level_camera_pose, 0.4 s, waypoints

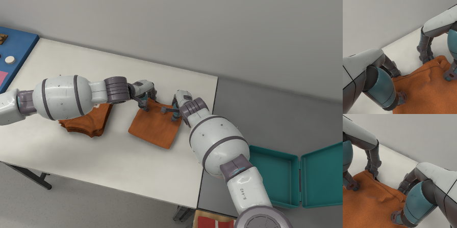R 83 961 532, -20 98 1, 16 2 99, 46, tips 21 24 153, 30 91 155, 6 90 155. L -29 960 562, 19 98 -11, -37 -3 -93, 24, tips 22 -38 152, 30 -80 154, 6 -84 154. Base. Camera 986, 6 88 47, 100 -7 0
R521740383480598501516502599046t500500500i500500500m500500500 L493740391519598489463497407024t500500500i500500500m500500500 B500500500

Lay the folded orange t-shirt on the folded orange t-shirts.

R521741382480598501514502599009t502527494i500483496m500491497 L492740389519597487461496408029t499505501i500497500m499501501
